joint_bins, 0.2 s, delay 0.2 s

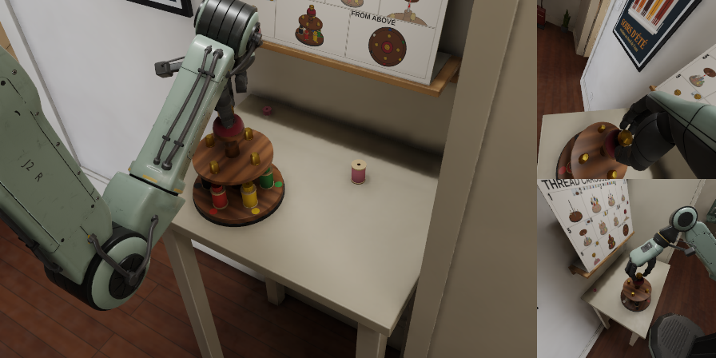R joints -14 2 122 25 -95 -35, 476 202 211, 1 0 -100, 53 85 1, 32, tips 19 31 148, 31 81 150, 8 82 150, -13 49 79. Torso joints 787. Camera 41 -454 800, 44 56 -70, 73 -67 -8

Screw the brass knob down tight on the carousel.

131 140 112 143 109 95 50 128 129 128 128 127 128 128 127 128 128 128 128 128
